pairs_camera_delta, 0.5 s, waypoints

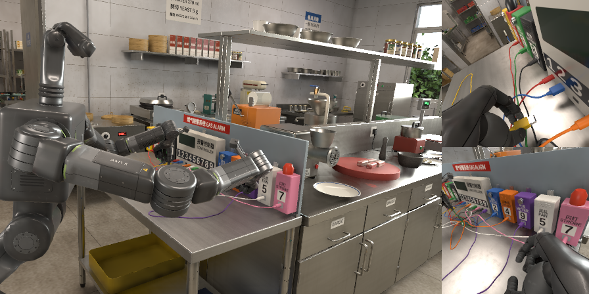R 31 146 1187, -62 62 49, 52 -15 84, 14, tips 17 27 106, 17 67 108, 6 43 74, -10 40 66, -22 39 59. L -273 78 1737, 9 94 33, 64 21 -74, 11, tips 15 -33 124, 24 -59 125, 7 -60 125, -10 -43 56, -22 -42 51. Base. Camera 526, 6 -98 -21

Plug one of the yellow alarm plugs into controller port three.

R: position x=+1 y=+1 z=+0 grip=-1 thumb thumb_x=+0 thumb_y=+0 thumb_z=+0 index index_x=+0 index_y=+0 index_z=+0 middle middle_x=+0 middle_y=+0 middle_z=+0 ring ring_x=+0 ring_y=+0 ring_z=-1 little little_x=+0 little_y=+0 little_z=+0 | L: position x=+41 y=+6 z=+35 rotation rx=+0.1 ry=-2.3 rz=+0.0 grip=-11 thumb thumb_x=+3 thumb_y=-21 thumb_z=-7 index index_x=-1 index_y=+11 index_z=-4 middle middle_x=-1 middle_y=+8 middle_z=-3 ring ring_x=+0 ring_y=+0 ring_z=+0 little little_x=+1 little_y=+1 little_z=+1 | base forward=+0 left=+0 turn_left=+0.0
